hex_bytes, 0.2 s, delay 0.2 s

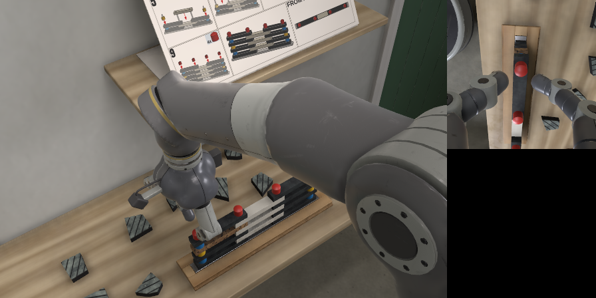R -94 682 482, -1 100 2, -55 -2 84, 26, tips 0 -27 175, 30 125 157, 0 22 178, -30 124 158. Base. Camera 847, -4 72 70, 100 6 0

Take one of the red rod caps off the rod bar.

800800800800800800CDB800800800800800800800800800800800800800800800
